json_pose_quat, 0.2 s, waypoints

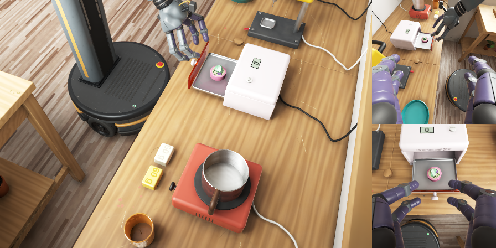R 559 -249 108, 59 1 -81, 0 -100 -1, 64, tips 22 -42 169, 22 41 169, -22 41 169, -22 -42 169. L 524 84 279, 9 -75 -65, -99 -14 3, 151, tips 22 88 176, 22 -88 176, -22 -88 176, -22 88 176. Camera 817 -981 839, -20 51 -84, 92 38 1
{"right": {"position": [0.559, -0.249, 0.108], "rotation": [0.003, -0.950, 0.000, -0.311], "gripper": 0.064, "thumb": [0.022, -0.042, 0.169], "index": [0.022, 0.041, 0.169], "middle": [-0.022, 0.041, 0.169], "ring": [-0.022, -0.042, 0.169]}, "left": {"position": [0.524, 0.084, 0.279], "rotation": [0.283, 0.691, -0.591, 0.306], "gripper": 0.151, "thumb": [0.022, 0.088, 0.176], "index": [0.022, -0.088, 0.176], "middle": [-0.022, -0.088, 0.176], "ring": [-0.022, 0.088, 0.176]}}

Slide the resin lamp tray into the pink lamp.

{"right": {"position": [0.528, -0.250, 0.074], "rotation": [0.000, -0.953, 0.001, -0.302], "middle": [-0.022, 0.041, 0.170]}, "left": {"rotation": [0.282, 0.691, -0.592, 0.306]}}
